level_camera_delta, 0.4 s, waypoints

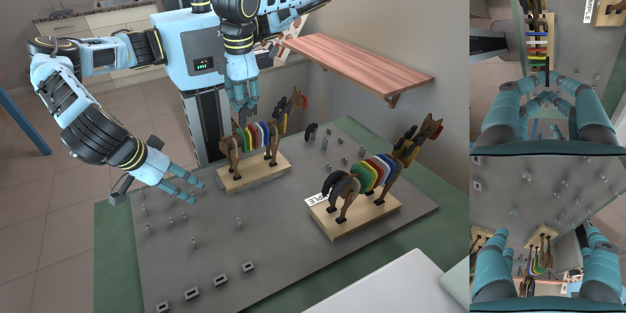R -170 404 366, 23 90 36, -84 0 55, 112, tips 18 -67 131, 19 66 131, -19 66 131, -19 -67 131. L -4 311 519, 0 100 4, 37 4 -93, 0, tips 19 7 130, 19 -8 130, -19 -4 130, -19 5 130. Base. Camera 1419, -5 68 73, 100 7 0

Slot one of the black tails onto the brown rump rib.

R500500500i500501500m500500500r500499500 L413520511500501502500t500472481i500541463m500541461r500461464 B500500500
